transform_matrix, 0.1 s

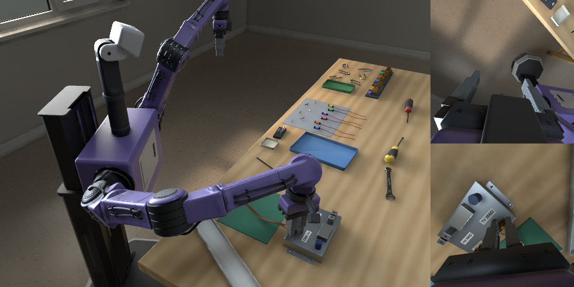R 601 -243 54, 0 0 -100, -90 -44 0, 17. L 333 483 309, 0 0 -100, 0 -100 0, 94. Base. Camera 461 -931 796, -9 82 -56, 99 10 -2
right matrix: 0.435 -0.900 -0.001 0.601 -0.900 -0.435 -0.002 -0.243 0.001 0.002 -1.000 0.054; gripper: 0.017
left matrix: 1.000 0.000 0.000 0.333 0.000 -1.000 0.000 0.483 0.000 0.000 -1.000 0.309; gripper: 0.094
base: 0.000 0.000 0.000

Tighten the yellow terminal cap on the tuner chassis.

right matrix: 0.435 -0.900 0.000 0.601 -0.900 -0.435 -0.002 -0.243 0.002 0.001 -1.000 0.052
